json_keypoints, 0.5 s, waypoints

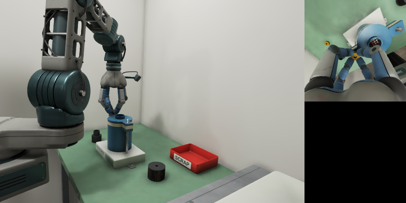R 465 25 178, 0 0 -100, -100 7 0, 18, tips 0 -19 156, 18 0 156, 0 18 157, -18 0 156. Base. Camera -60 -621 375, 75 63 -19, 65 -76 5
{"arm": {"points": [464.7, 24.9, 298.1, 483.9, 23.5, 178.1, 446.3, 26.3, 178.0], "thumb": [0.0, -18.7, 156.0], "index": [18.4, 0.0, 156.4], "middle": [0.0, 18.0, 156.6], "ring": [-18.2, 0.0, 156.3]}, "base": [0.0, 0.0, 0.000]}

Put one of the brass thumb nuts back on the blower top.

{"arm": {"points": [464.9, 25.0, 297.0, 471.4, 15.5, 177.0, 458.7, 34.6, 177.0], "thumb": [0.0, -9.1, 151.3], "index": [2.5, -2.0, 148.4], "middle": [0.0, 1.9, 148.2], "ring": [-3.1, -2.0, 149.3]}, "base": [0.1, 0.0, 0.000]}
